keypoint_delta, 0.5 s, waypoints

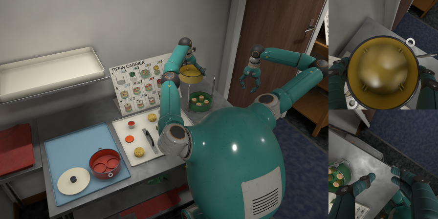R 479 863 1198, 0 100 0, 87 0 -49, 34, tips 0 -26 145, 12 25 147, -12 26 147. L 161 831 1346, 24 91 33, 83 -1 -56, 126, tips 0 83 141, 12 -79 143, -12 -81 142. Base. Camera 1844, -1 65 76, 100 1 0

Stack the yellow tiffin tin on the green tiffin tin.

R500500500504500497496500502t500500500i500500500m500500500 L500502502500500502501498504t500475508i500517506m500523508 B500500500
